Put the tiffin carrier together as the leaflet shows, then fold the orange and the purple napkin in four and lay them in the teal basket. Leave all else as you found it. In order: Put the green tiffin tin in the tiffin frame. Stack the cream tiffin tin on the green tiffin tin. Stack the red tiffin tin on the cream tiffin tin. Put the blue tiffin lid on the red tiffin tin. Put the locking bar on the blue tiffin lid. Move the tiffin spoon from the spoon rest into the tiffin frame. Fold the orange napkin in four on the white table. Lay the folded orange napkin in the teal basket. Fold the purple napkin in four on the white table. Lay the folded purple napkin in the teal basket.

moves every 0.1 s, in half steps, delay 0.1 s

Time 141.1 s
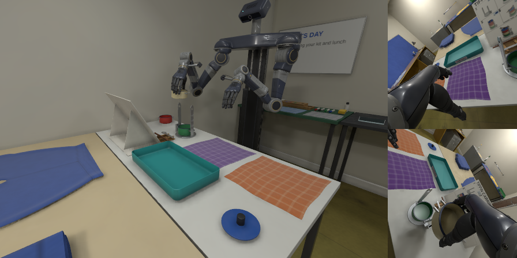C518 R481528536491599503473501404096t515492624i521604625m503603625r487601622l472597606e506532612 L549544501491598485551517584096t515512623i521394624m504394625r487393622l472396602e628549534

R536512438498532500500
R532508445500530502500t498525503i498488503m502489500r502494501
R527506460500522502500
R519504475498514500500
R508500489
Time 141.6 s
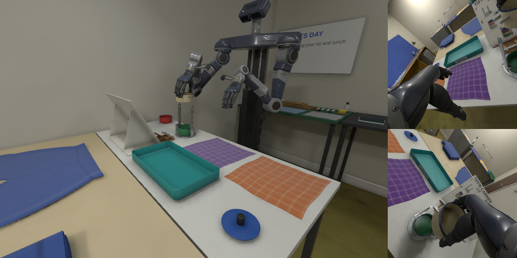C518 R489531521491599506449500414096t514492624i521604625m504603625r488601622l472597606e502531600 L549544501491598485551517584096t515512623i521394624m504394625r487393622l472396602e628549534

R504498497500502500500
hold
hold
R504502499
R504510499498500500500
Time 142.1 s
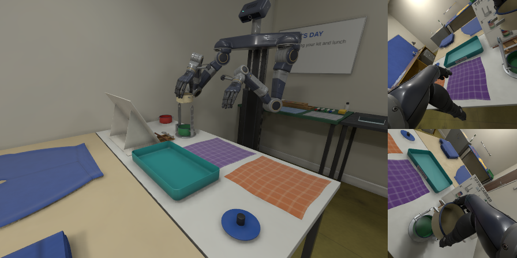C518 R489531520492599505447500415096t514491624i521604625m504603625r488601622l472597606e502531598 L549544501491598485551517584096t515512623i521394624m504394625r487393622l472396602e628549534

R502524500498502498500
R502534498498502498500
R502542500
R504550501e537524521
R504558501e546526524
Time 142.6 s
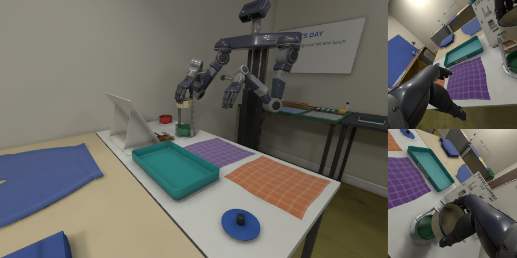C518 R489541520493600504446500416096t514491624i521604625m504603625r488601622l472597606e509536601 L549544501491598485551517584096t515512623i521394624m504394625r487393622l472396602e628549534

R504568499e555530520
R504578499e567534519
R504584499t500525504m501489501r501495501e573532516
R504576501e568526510
R504562501e555518506
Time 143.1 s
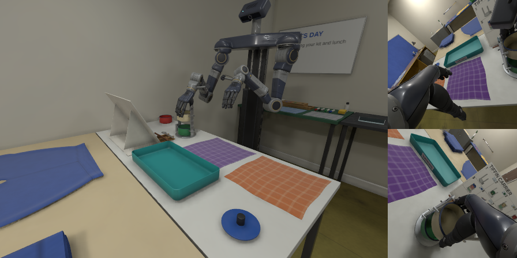C518 R489562520493600504446500416096t514491624i521604625m504603625r488601622l472597606e525544606 L549544501491598485551517584096t515512623i521394624m504394625r487393622l472396602e628548534

R502544500e539512502
R502526500e524506501
R502514502e514504500
R502508502e506502501
Re502502502
